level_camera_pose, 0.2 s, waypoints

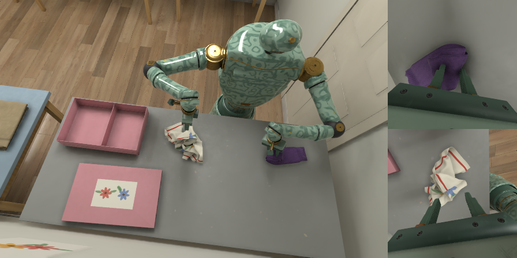R 16 931 474, -1 100 -1, 12 2 99, 59. L 495 1086 377, 30 93 -22, -75 37 54, 34. Base. Camera 1112, 4 90 43, 100 -5 0
R504733369499600499512502599059 L624771344530593478425537554034 B500500500

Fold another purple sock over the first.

L624772344530593478425537555024
